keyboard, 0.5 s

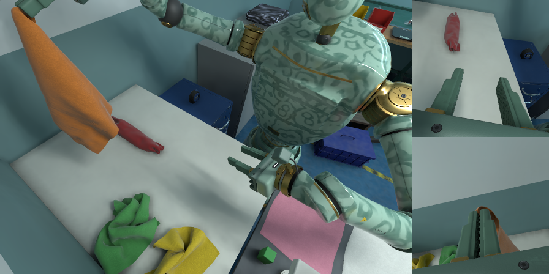R -306 132 379, -55 35 -76, -81 -1 58, 2. L 104 418 259, -64 40 66, 72 0 69, 43. Base. Camera 1405, 3 79 61, 100 -4 0

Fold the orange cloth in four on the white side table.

-
